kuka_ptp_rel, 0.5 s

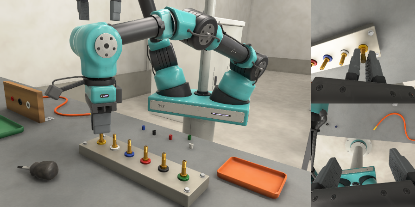R joints -18 24 88 -20 76 25, 607 -205 325, 0 0 -100, 0 -100 0, 94. L joints -27 76 36 -18 78 167, 791 -88 69, -1 -1 -100, -71 -71 1, 14. Camera 1256 224 288, -90 -34 -28, -36 93 3

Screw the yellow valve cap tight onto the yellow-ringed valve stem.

L: PTP_REL {A1 -0.03, A2 -0.08, A3 0.20, A4 -0.06, A5 -0.09, A6 -28.97}
L: GRIP(6.7)
